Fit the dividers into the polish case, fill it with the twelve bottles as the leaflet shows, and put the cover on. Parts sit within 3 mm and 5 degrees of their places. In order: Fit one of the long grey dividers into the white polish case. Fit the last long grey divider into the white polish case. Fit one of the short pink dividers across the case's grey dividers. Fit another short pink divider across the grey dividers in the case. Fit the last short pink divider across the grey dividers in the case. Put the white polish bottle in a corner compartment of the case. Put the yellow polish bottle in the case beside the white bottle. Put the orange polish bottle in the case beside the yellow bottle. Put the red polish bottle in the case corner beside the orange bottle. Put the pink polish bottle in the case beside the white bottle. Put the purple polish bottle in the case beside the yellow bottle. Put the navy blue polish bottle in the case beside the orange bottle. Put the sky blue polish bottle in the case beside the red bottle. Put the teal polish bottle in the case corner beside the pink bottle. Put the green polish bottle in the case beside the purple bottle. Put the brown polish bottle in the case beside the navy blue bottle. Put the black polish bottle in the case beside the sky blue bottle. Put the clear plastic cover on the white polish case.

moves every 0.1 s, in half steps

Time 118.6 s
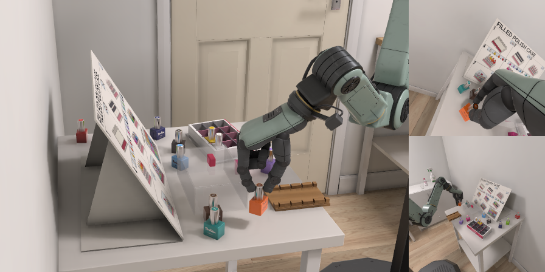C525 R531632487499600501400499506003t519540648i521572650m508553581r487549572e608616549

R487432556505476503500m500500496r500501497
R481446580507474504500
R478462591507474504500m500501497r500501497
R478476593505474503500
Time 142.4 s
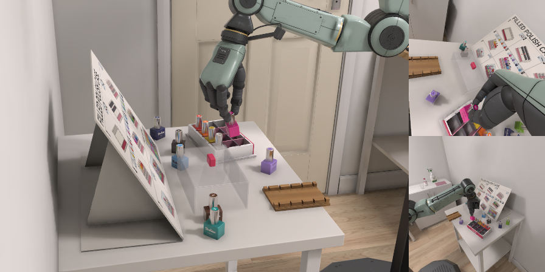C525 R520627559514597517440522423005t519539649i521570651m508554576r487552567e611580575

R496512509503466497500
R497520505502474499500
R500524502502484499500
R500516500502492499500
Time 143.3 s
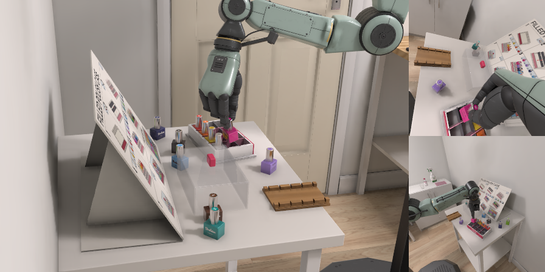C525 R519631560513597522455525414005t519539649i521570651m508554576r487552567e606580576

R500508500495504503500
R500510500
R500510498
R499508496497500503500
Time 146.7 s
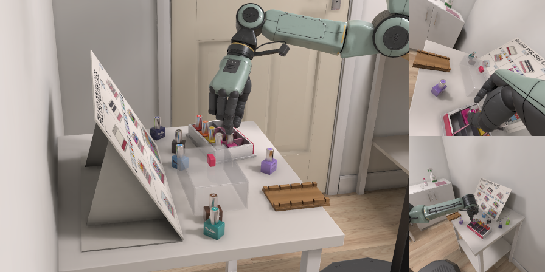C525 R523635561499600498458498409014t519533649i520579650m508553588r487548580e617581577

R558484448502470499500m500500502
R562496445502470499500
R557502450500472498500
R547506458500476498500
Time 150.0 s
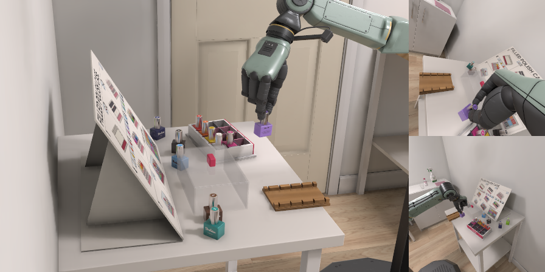C525 R538620549495600502439499421004t519539649i522570650m508554576r487551568e640581575

R481492518503538505500
R481494518503536505500
R479496518505536505500
R479496518505536505500
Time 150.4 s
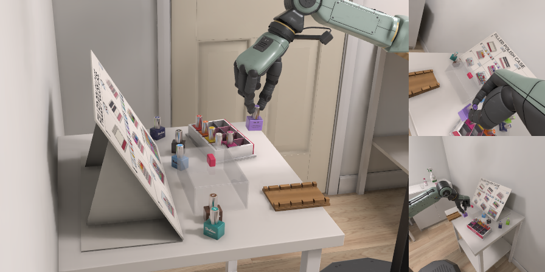C525 R533619553493600507419498441005t519539649i522570650m508554576r487551567e643581576

R479498518503536503500
R479498518503538503500
R479500520505538503500
R479500520505536503500
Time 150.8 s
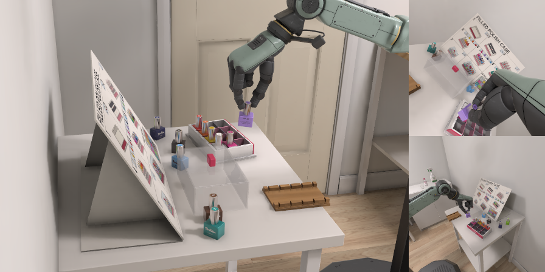C525 R529619557493599511407498464005t519539649i522570650m508554576r487551567e642581577

R477500517505536503500
R477500517506538501500
R479502518506538501500t502509497
R479506518506536501500
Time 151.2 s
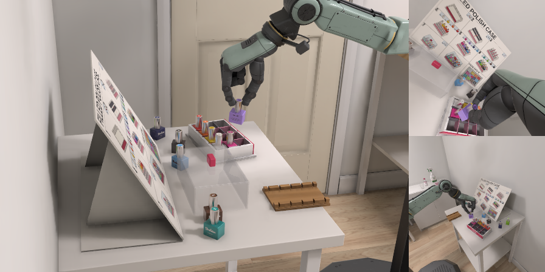C525 R524619562496599517400497495005t520539649i522570650m508554576r487551567e638581578

R477506517504536501500
R479506518504536501500
R479508518506536501500
R479514518506538499500
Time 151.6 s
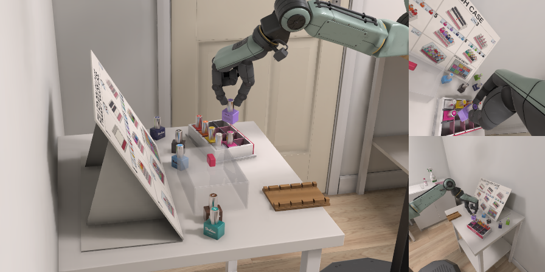C525 R519621567501598520403496523004t520539648i522570650m508554576r487551567e630582576

R480516514504538499500
R483518512504536499500
R487524509507536497500
R490526506505536497500
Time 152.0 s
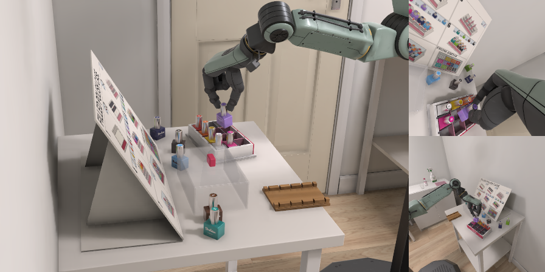C525 R516625569508597522413496550004t520539648i522570650m508554576r487551567e620582573

R493530504504528499500
R498530501502518499500
R500518500500510500500
R500504500
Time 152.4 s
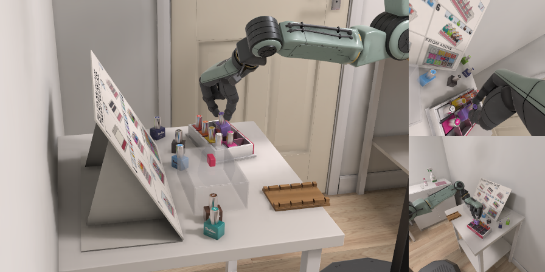C525 R515631570512597522423495563004t520539648i522570650m508554576r487551567e615581571

hold
hold
hold
R500506502504498501500
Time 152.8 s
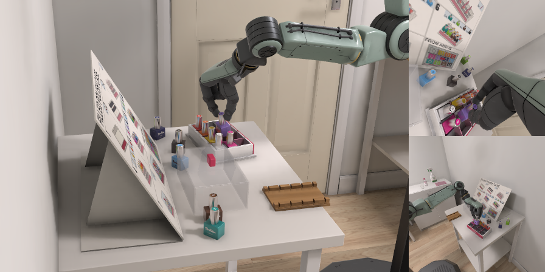C525 R515631570512597523422495563004t520539648i522570650m508554576r487551567e615581571

R501510502506498501500
R502510499504498501500
R499508498
R499508498498500501500
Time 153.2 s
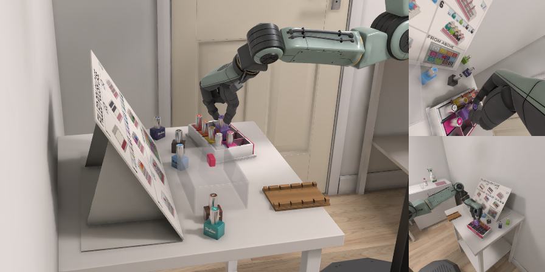C525 R515633570511596525422493562004t520539648i522570650m508554576r487551567e616581571

R500506500493500504500
R506504508483500510500
R511506515476500515500
R512510519474500514500
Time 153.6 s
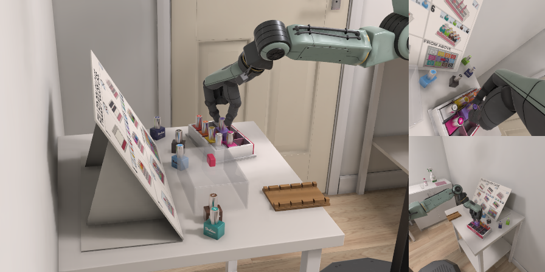C525 R516635571503599511422495563004t520539648i522570650m508554576r487551567e622582574

R510514517478500513500
R506518510487500509500
R501520504
R500520502
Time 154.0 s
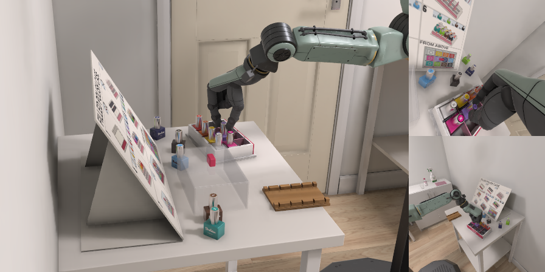C525 R517639573498600503422497563004t520539648i522570650m508554576r487551567e628582576

R500516500
R500508500
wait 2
Rt500504499i500496499
Rt501500500i500499500
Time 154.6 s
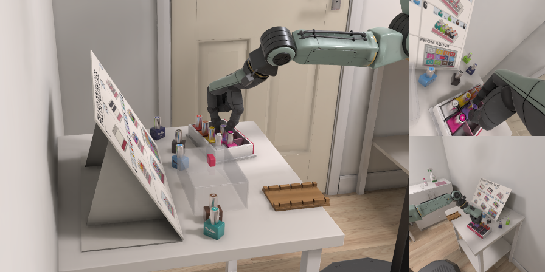C525 R517641573498600503423496563006t520538648i522571651m508554576r487551567e628582576

Rt500499500i500501500
hold
Rt500499500i500501500
Rt500499500i500501500
Rt500495500i499505500m500500501r500500501
Rt500495500i499507499m500501504r500498506
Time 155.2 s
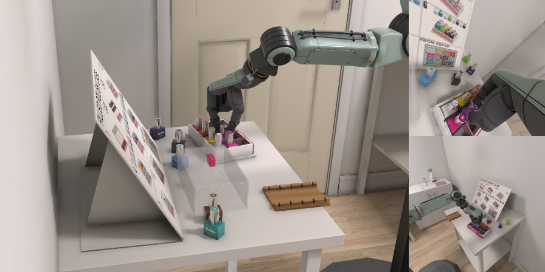C525 R517641573498600503423496563011t520534648i521575651m508554576r487551568e628582576

Rm500498508
Rt499499500m500498509r500499506
R500488500t500501500m500499507r500499507
R500468500m500501504
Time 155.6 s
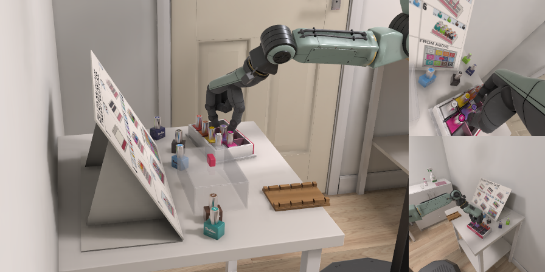C525 R517639573498600503422496563014t520533648i521580650m508553586r487549577e628582576

R491456504500506500500m500500503
R472458512498520500500r500500502
R455472518499528498500m500500502r500500501
R442488521499532498500
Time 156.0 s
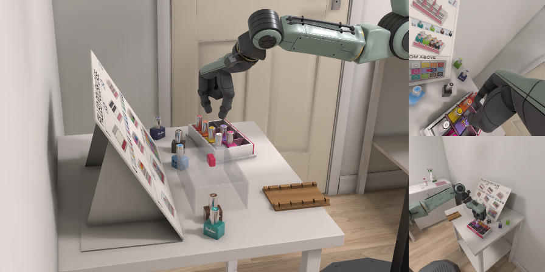C525 R510631576499600502433498575014t520533648i521580650m508553589r487548580e620582574

R437496524500534500500m500500501
R436498526500534500500
R438498526500534500500
R439498524500534500500
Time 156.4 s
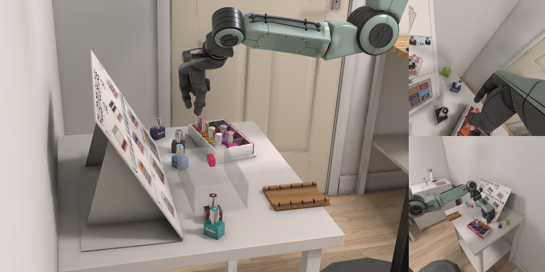C525 R496631582500600502456498590014t520533648i521580650m508553590r487548580e601578570

R437500524498534500500
R436500526498534500500
R439502524500532502500
R443506523500530502500
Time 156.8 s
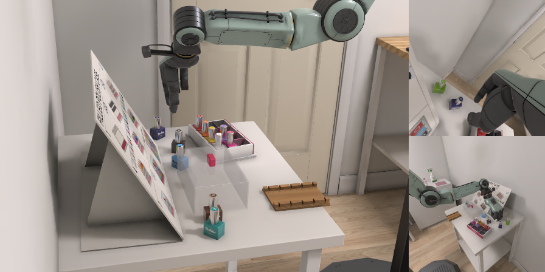C525 R482632587500600500480500598014t520533648i521580650m508553590r487548580e580570569

R452512519500526500500
R471522511500520500500
R486524507500514502500
R495514503
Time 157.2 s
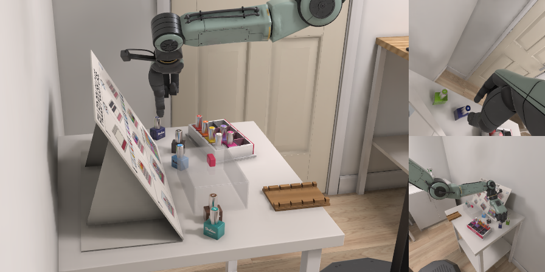C525 R476636590500600500493500600014t520533648i521580650m508553590r487548580e566561569

R500502500500502500500
hold
hold
hold
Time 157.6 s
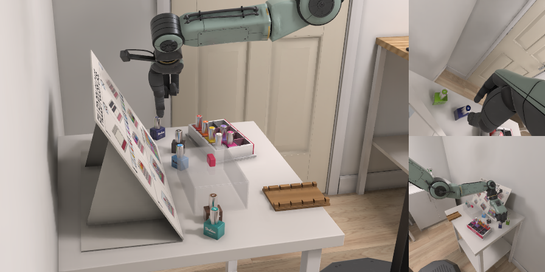C525 R476636590500600500494500600014t520533648i521580650m508553590r487548580e566561568

R492518498t500501500i500499500
R488534499t500504500i500497500
R490530500
R496520501t500503500i500497500
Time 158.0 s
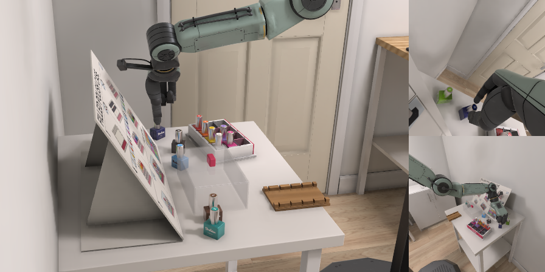C525 R474642590500600500494500600009t520537648i521577650m508553590r487548580e561557568

R500510500t500503500i500497500
Ri500497500
Rt499503500i500496500
Rt499503500i500496500
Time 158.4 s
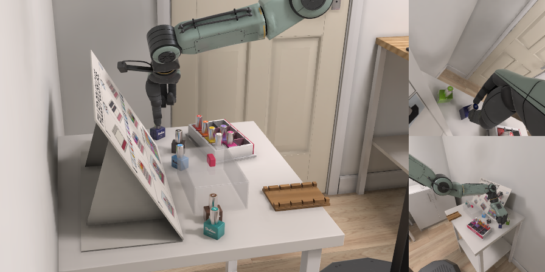C525 R474643590500600500494500600005t519539648i521574650m508553590r487548580e561557568

Rt500499500i500499500
R500496500500498500500t501502499i501498499m500500499r500500499
R500476500500492498500t501507498i501494498m500500496r500500497
R502456499501484496500t501509498i501493498r500500496
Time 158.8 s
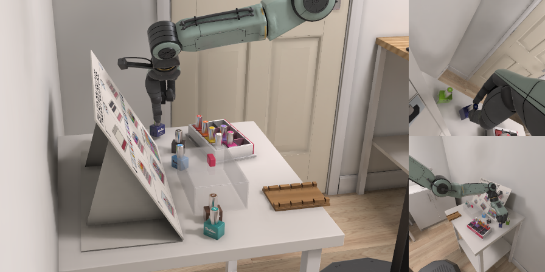C525 R474639589501600500490500599004t520540648i521572650m508553587r487548578e563559568

R509446498499476494500m500500496r500500496
R515442495500468492500i501493498m500500496r500500497
R524444493502466492500i501492498m500500496r500500497
R533448489502466492500m500500496r500500497
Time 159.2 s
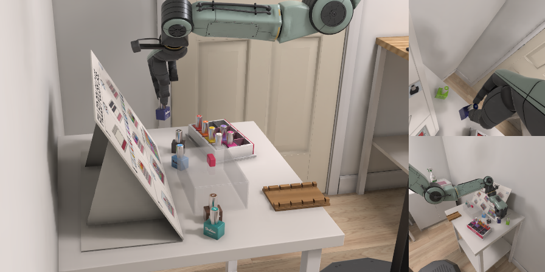C525 R478627588506600502467500594003t520540648i521572650m508553582r487549573e573566569

R542458487504464493500m500500496r500501497
R551466485504464491500m500500496r500501497
R558476483504464491500
R560484481504464491500m500501497r500501497
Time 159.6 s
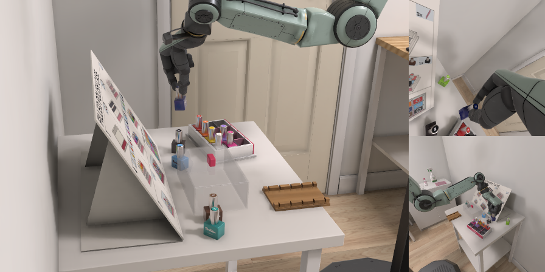C525 R490620585511599507442500581003t520540648i521572650m508553578r487550570e587574570

R562492482504464491500
R562496482504466493500
R562504482506466493500r500502499
R560514481506466493500
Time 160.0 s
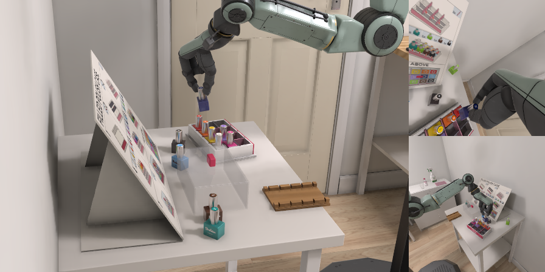C525 R504619581513598515422501563004t520540648i521572650m508554576r487552567e604579571

R549530485506466493500
R538544488505466495500
R522550493505474497500
R509546496503482497500
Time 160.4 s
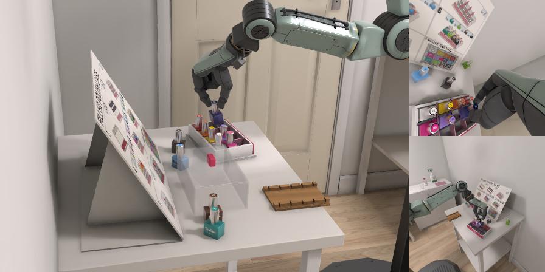C525 R511629579512597522410502544004t520540648i521572650m508554576r487552567e617581573

R502528499
R500510500500498500500
R500502500
hold
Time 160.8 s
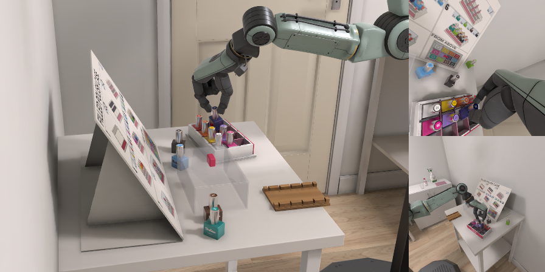C525 R511631579512597523409502541004t520540648i521572650m508554576r487552567e618581574

hold
hold
R500504500
R500508500502502499500
R500510500
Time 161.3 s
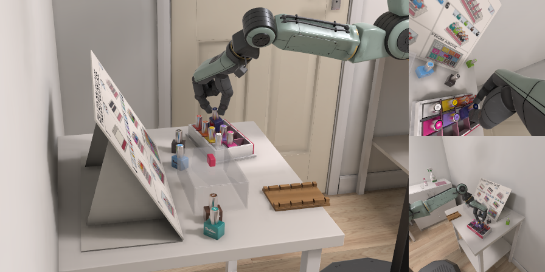C525 R511632579513596523409502542004t520540648i521572650m508554576r487552567e617581573

R499510498
R501508496497500503500
R500504498490500506500
R504504507483500510500
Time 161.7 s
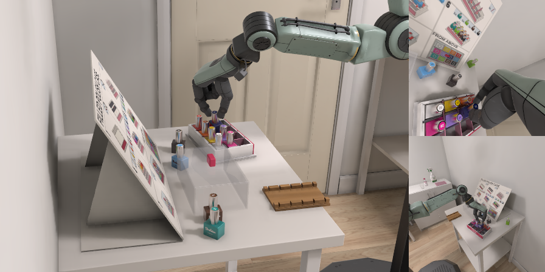C525 R511634579511597520409502542004t520540648i521572650m508554576r487552567e619581574

R508506516476500513500
R512510519476500515500
R510514517478500513500
R508518510486500509500
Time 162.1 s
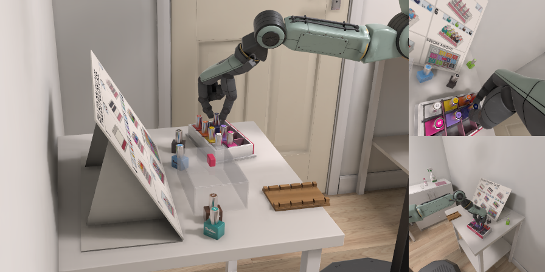C525 R513637582501600503409500542004t520540648i521572650m508554576r487552567e627582575

R503520505
R500520500
R498516500
hold
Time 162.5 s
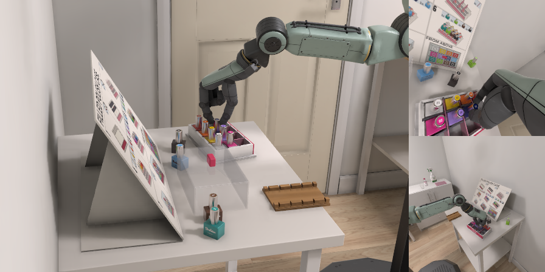C525 R513641582500600501409499542004t520540648i521572650m508554576r487552567e629582575

hold
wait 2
R500502500t501504499i501497499
Rt501500500i500499500
Rt500499500i500501500
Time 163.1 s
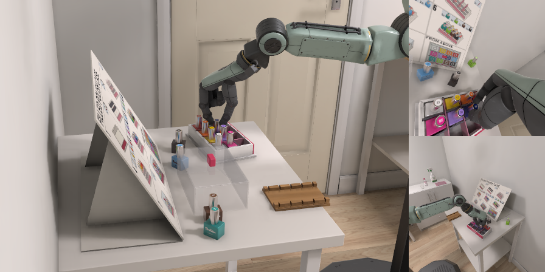C525 R513641582500600501409499542006t520539648i521573650m508554576r487552567e629582575

hold
Rt500499500i500501500
R500500500t500499500i500501500
Rt500495500i499504500
Rt500496500
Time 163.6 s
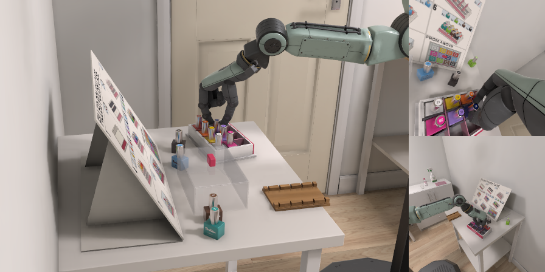C525 R513641582500600501409499542009t520537648i521575650m508554576r487552567e629582575

Rm500500502r500498504
Rt500499500i500502500m500500505r500498506
R500488500m500499505r500499506
R500466500t500499500m500499508r500499507
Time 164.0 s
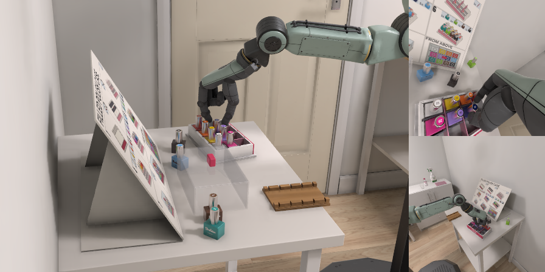C525 R513639582500600501409499542013t520534648i521579650m508553581r487550574e629582575

R491456487500496500500m499500505r500499506
R474458463500488500500m499502504r500498505
R459470441500482498500m500500503r500499502
R448488426500480498500m500500503
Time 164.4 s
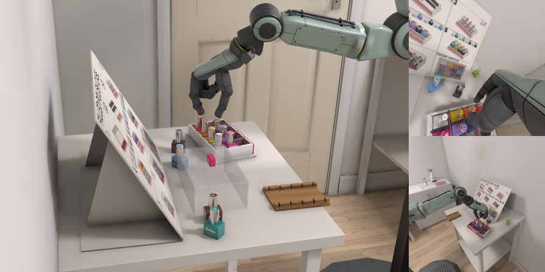C525 R507631573500600501406500533014t519534648i521579650m508553587r487548579e623582575

R443498421498480500500
R445500419498480500500m500500502
R450502426498480501500
R456508436498482501500m500499501
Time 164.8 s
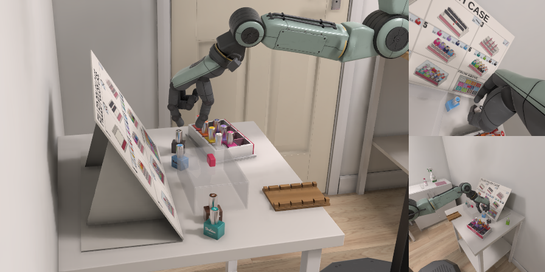C525 R495632555500600501402500518013t519534648i521579650m508553589r487548579e611580572

R466516451498486501500
R480526473498490500500
R491524487498494500500
R499512498
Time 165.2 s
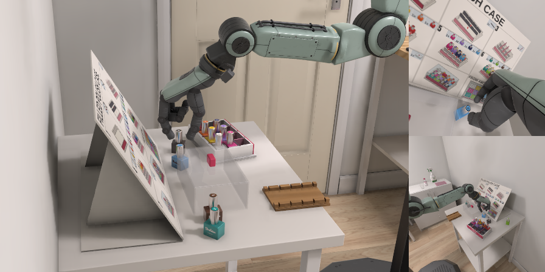C525 R491636550501600500401501512013t519534648i521579650m508552589r487548579e605579570

R500502500500500502500
hold
R502500500
hold
hold
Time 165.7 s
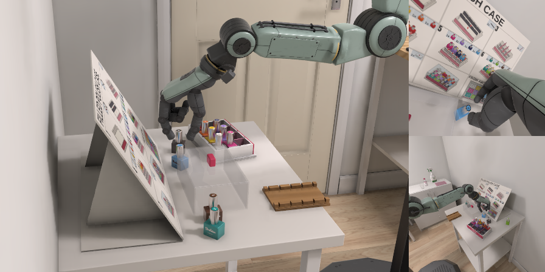C525 R491636550500600500401500512013t519534648i521579650m508552589r487548579e605579570

R499518494t500501500i500499500
R499534487t500504500i500495500
R498530489
R497520495t500504500i500495500
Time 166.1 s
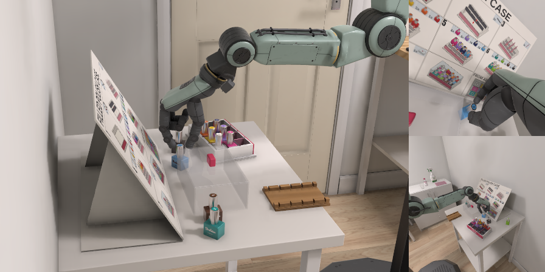C525 R491642548500600500401500512008t520537648i521575650m508552589r487548579e604579570

Rt500503500i501495500
Rt500503500i501495500
Rt500499500i500499500
Rt500503499i500496499m500500499
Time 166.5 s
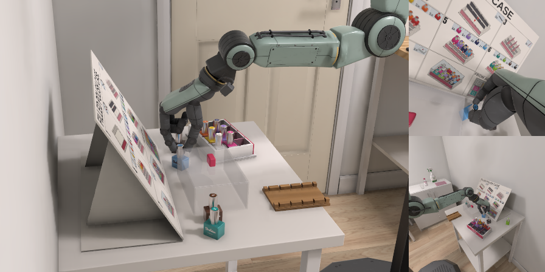C525 R490643548500600500401500512005t520538649i521572651m508552589r487548579e604579570

R500500500t501508498i501493498m500500496r500500497
R500496500t501509497i501492497r500500496
R500480500t501510498i501491498m500500496
R501460502m500500496r500500497
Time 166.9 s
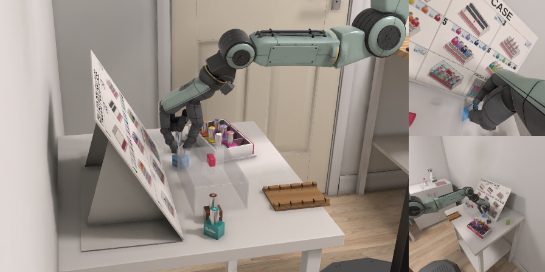C525 R490641548500600500401500512003t520539648i521571650m508552585r487548576e604579570

R507440514496506501500m500500496r500500497
R513432532491514502500i502491497m500500496r500500497
R524442555489516502500m500500496r500501497
R534456574487518501500m500500496r500501497
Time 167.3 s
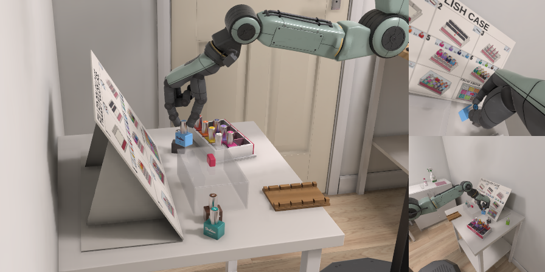C525 R493628554498600494402499520003t519539649i522571651m508553580r487549572e609580572

R537472585487518501500
R539482587489518504500m500501497r500501497
R540490590489520504500
R538494589489520504500
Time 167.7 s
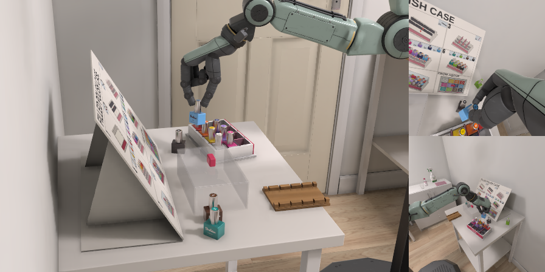C525 R502623573494599485406499534004t519539649i522571650m508554576r487550568e620582575

R538498589490518506500r500502499
R538504583491518504500
R531518567493516504500
R521530548495512503500
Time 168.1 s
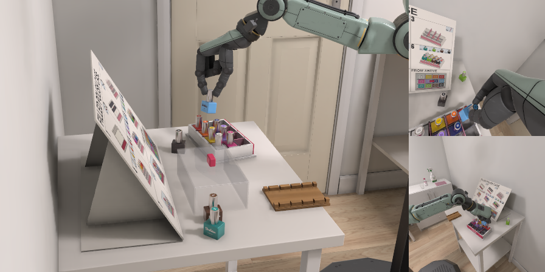C525 R509624591488597478411499546004t519539649i522571650m508554576r487552567e628582575

R512540526498506501500
R503538507
R500526498
hold
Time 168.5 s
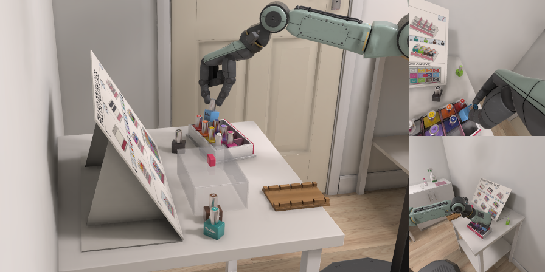C525 R511631594486596477413499549004t519539649i522571650m508554576r487552567e630582574

Rt503509497
R500498500
hold
hold
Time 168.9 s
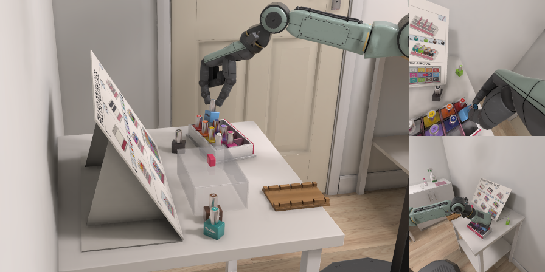C525 R511631594486597478413499549004t520539648i522571650m508554576r487552567e630582574

R500504500500508502500
R500510500497514503500
R501512502497510503500
R501510504500504502500
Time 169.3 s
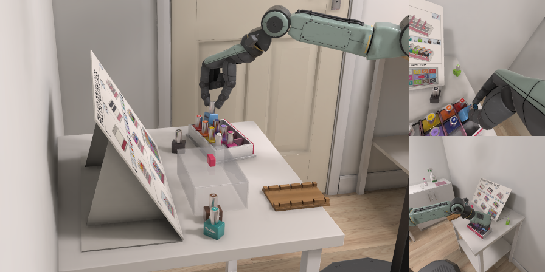C525 R511633594483596477416498554004t520539648i522571650m508554576r487552567e632582574

R501508504505502497500
R500504502510500494500
R496502493514500491500
R492506484522500487500
